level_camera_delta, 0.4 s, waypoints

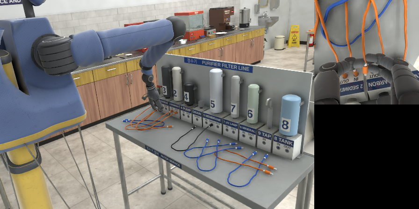R -53 717 1762, 18 96 23, -48 -12 87, 2, tips 0 -15 159, 15 6 161, -15 13 161. Camera 788, -3 36 93, 100 8 0

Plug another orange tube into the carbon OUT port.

R509532536495481516498t500509495i500492495m500492496
